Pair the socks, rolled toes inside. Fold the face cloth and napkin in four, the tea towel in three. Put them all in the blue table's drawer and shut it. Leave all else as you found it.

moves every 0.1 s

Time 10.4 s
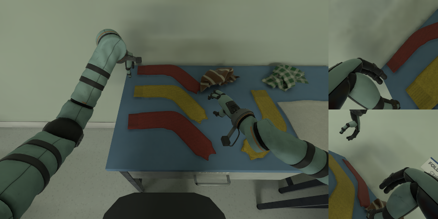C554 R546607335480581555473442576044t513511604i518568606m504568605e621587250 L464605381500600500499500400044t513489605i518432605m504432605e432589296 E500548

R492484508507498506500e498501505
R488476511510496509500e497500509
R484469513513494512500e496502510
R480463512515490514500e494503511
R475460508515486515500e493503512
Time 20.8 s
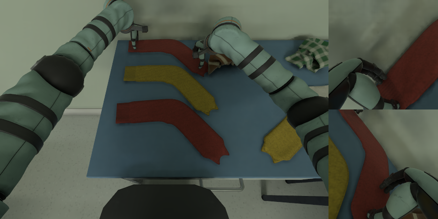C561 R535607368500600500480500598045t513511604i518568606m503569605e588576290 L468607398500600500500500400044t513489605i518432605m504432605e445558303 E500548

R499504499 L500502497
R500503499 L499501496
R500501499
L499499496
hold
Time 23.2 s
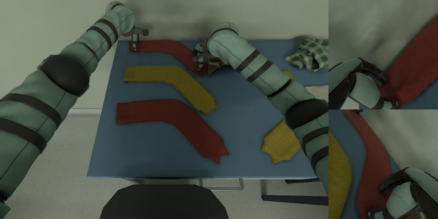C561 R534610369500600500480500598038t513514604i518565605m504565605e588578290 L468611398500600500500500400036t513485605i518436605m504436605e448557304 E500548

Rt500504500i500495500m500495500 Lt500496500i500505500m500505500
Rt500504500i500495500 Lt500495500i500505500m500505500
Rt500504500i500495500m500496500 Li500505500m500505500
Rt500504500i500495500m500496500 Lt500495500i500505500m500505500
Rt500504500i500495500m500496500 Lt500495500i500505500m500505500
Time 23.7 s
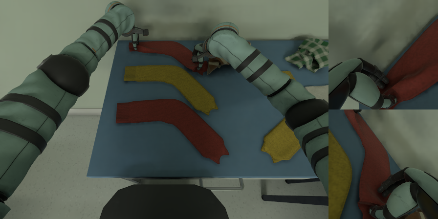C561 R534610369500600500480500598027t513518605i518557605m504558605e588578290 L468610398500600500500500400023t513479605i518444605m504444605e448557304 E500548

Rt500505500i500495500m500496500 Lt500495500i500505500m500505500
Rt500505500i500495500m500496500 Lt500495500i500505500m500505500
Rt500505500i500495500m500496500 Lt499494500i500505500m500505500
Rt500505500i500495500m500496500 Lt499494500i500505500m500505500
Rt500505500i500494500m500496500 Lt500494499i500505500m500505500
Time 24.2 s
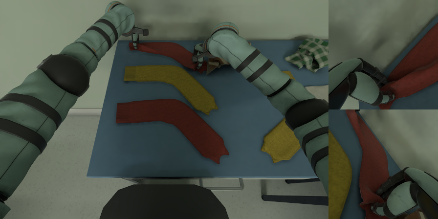C561 R534610369500600500480500598015t513524605i518550606m504552605e588578290 L468610398500600500500500400008t513472605i518451606m504451605e448557304 E500548

Rt500506500i500494500m500496500 Lt500493499i500506500m500505500
Rt500506500i500494500m500495501 Li500506500m500505500
Rt500506499i500493499m500495500 Lt500495500i500506499m500505500
Rt500507500i500493499m500495500 Lt500494500i500507499m500506500
Rt500507499i500493498m500494499 Lt500498499i500507498m500506499
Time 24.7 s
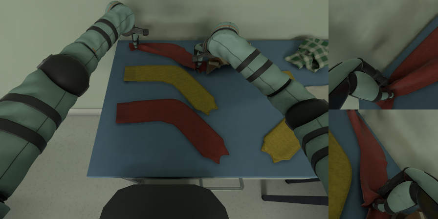C561 R534610369500600500480500598004t513529605i518543606m504546606e588578290 L468610398500600500500500400001t513470606i518456606m503456606e448557304 E500548

Rt500502499 Lt500489497m500504498
Rm500494500 Lt502473489i498517493m501509495
Ri499499500m500495500 Lt505460478i496524486m501513492
Rt500503499 L499500497t506457473i496528483m501514491
Rt502519494i498490496m500496497 Lt506457473m500514491
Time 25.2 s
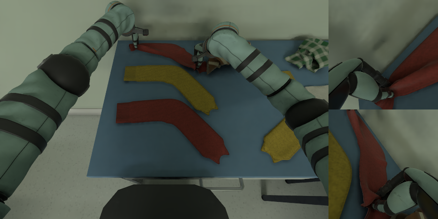C561 R534610369500600500480500598001t513528605i518542606m504540606e587578290 L468610398500600500500500400000t513469606i518457606m504459606e448557304 E500548

Rt504533485i498480490m501492494
Rt506541475i497473483m501488491
Rt507541475
hold
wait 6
Rt506541475m501488493
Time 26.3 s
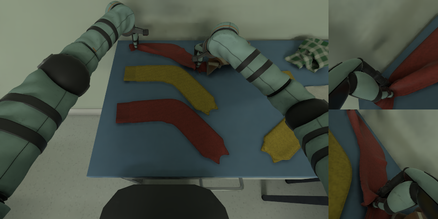C561 R535610369500600500480500598000t513530605i518541605m504539604e587578290 L468610398500600500500500400000t513469605i518458606m504459605e448557304 E500548

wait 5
Ri496473483
R499500499 L499499497
R499496499 L499495496
R498490498 L498490495
R498483495 L498483493m501514491
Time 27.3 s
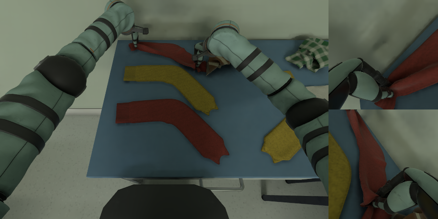C561 R534609368500600500480500598000t514530605i518542605m503539604e588577290 L468609397500600500500500400000t513468605i518458606m504459605e445558303 E500548

R499478490 L499478489
R499477487 L499477484
R500479484 L499479481
R500483482 L499483479
R500486480 L500486478e480505496
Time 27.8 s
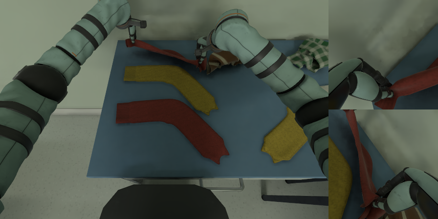C561 R534598361500600500480500598000t514530605i518542605m503539604e592574290 L468598390500600501500501400000t513468605i518458606m503459605e432563302 E500548

R501488479 L500488476
R501490479 L499489475
R501491479 L499491476
R501493480 L500493479
R501495485 L500495483
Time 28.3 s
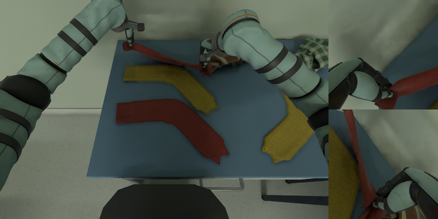C561 R535593351500600501480499598000t513530605i518542605m503539604e598573287 L468593379500600501500501400000t513468605i518458606m503459605e421567298 E500548

R501497490 L500497489
L500498495
L500499498
hold
hold
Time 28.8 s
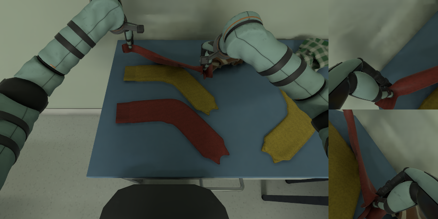C561 R535593348500600500480500598000t513530605i518542605m503539604e599573286 L468593375500600500500500400000t513468605i518458606m503459605e420568297 E500548

hold
hold
L500498500
L500499501
hold
hold
L500498499
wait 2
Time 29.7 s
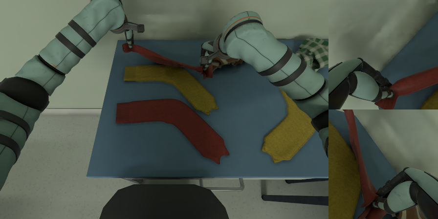C561 R535593348500600500480500598000t513530605i518542605m503539604e599573286 L468593376500600500500500400000t513468605i518458606m503459605e420567298 E500548

R500496499 L500495498
R499488498e501485499 L500488498e506493497
R499479498501500500500e502471496 L499479498501500500500e510485494
R500472497e501465495 L500472497e512478492
R500472497e500466496 L500472497e513478494
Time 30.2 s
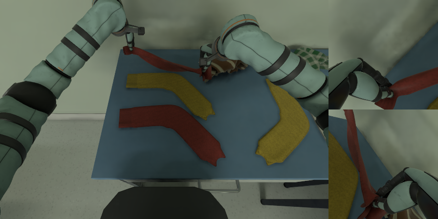C559 R535592352500600501480499598000t513530605i518542605m503539604e600571290 L468592380500600501500501400000t513468605i518458606m503459605e423571300 E500548

R500476499e498471496 L500476498e512479494
R500481501e497476495 L500481500e511480494
R500482500e497477495 L500483500e511480494
R500483499e497477495 L500484499e512482494
R499487499e497480495 L499488499e513484493
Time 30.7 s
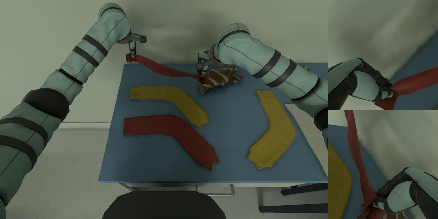C556 R535595359500600501480499598000t513530605i518542605m503539604e599569293 L469595387500600500500500400000t513468605i518458606m503459605e429573303 E500548

R500495499499500500500e497489496 L499496498500500500500e512492495
Re498497499 L500500499e507499498
R499500500
hold
hold
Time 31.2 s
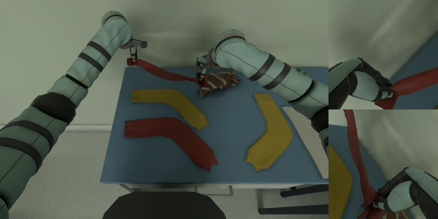C555 R535598360500600499480501598000t513530605i518542605m503539604e598568293 L468598388500600500500500400000t513468605i518458606m503459605e432574303 E500548

hold
hold
hold
hold
hold
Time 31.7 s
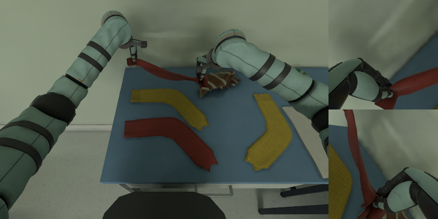C555 R535598360500600500480500598000t513530605i518542605m503539604e598568294 L468598389500600500500500400000t513468605i518458606m503459605e431574303 E500548

hold
hold
hold
hold
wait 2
R502498495 L501498494
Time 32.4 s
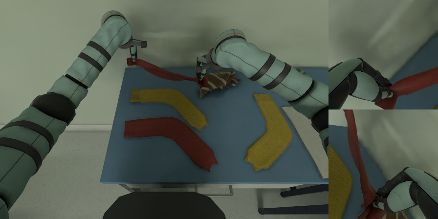C555 R535598360500600500480500598000t513530605i518542605m503539604e598568294 L468598388500600500500500400000t513468605i518458606m503459605e431574303 E500548

R504499491 L503498490
R506499486 L506499485
R508499482 L508499481
R509500480 L508500479
R509501479 L508500478499500500500
